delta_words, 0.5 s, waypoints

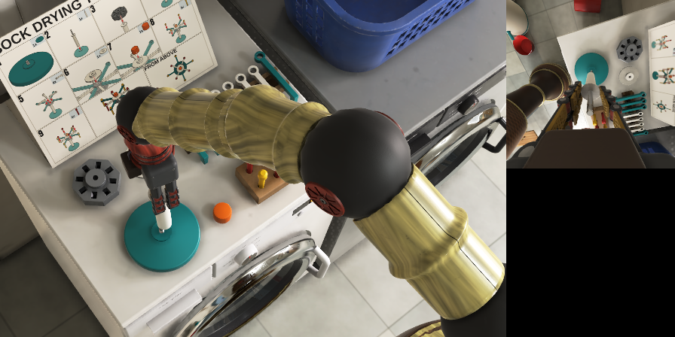R -96 1265 522, 2 100 0, -43 1 90, 37. Base. Camera 1496, 5 91 41, 100 -5 0

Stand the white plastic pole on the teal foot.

R left 6 down 18 near 4 ccw 2 close 10 B500500500
